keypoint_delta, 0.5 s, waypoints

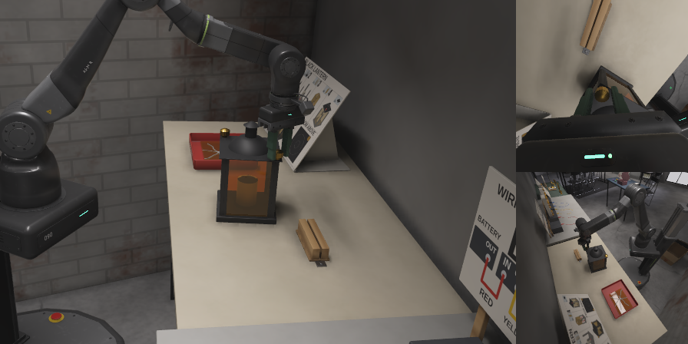R 91 540 1299, 0 100 0, -77 0 -64, 33. Base. Camera 738, 3 42 91, 100 -8 0

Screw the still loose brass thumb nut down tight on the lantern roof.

R500500501475500478526500520 B500500500
